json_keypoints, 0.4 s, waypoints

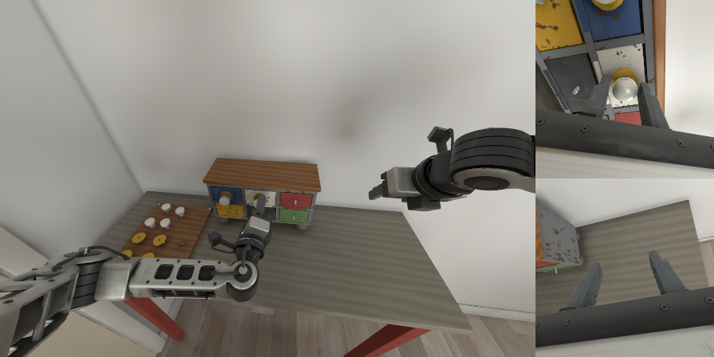R 471 -216 236, 56 2 -83, 5 -100 0, 62. L 482 97 147, 100 5 0, 2 -38 92, 36. Base. Camera 125 14 527, 78 12 -62, 16 -99 0
{"right": {"points": [403.7, -218.7, 334.6, 469.5, -174.6, 235.5, 473.3, -257.1, 235.6]}, "left": {"points": [362.2, 91.6, 146.8, 482.6, 86.3, 172.7, 481.6, 107.8, 120.7]}, "base": [0.0, 0.0, 0.000]}

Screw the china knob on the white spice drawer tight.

{"right": {"points": [403.9, -218.7, 334.8, 469.7, -174.7, 235.7, 473.5, -257.1, 235.9]}, "left": {"points": [361.9, 90.7, 146.6, 481.6, 101.4, 167.7, 482.1, 90.9, 125.7]}}
